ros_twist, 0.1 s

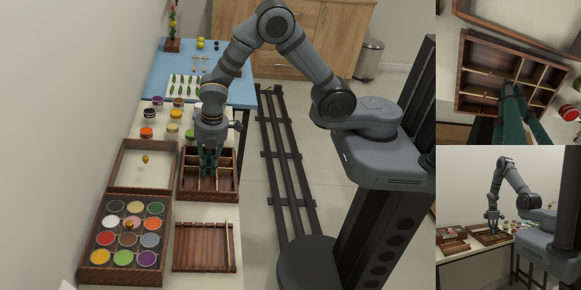R 548 37 26, -1 -2 -100, 87 -49 1, 18. Base. Camera 568 940 802, -4 -80 -60, -100 -1 7

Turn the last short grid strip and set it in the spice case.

twist: {linear: {x: 0.000, y: 0.000, z: 0.120}, angular: {x: 0.00, y: 0.00, z: 0.00}}
gripper: {position: 0.018}
cmd_vel: {linear: {x: 0.000, y: 0.000}, angular: {z: 0.00}}
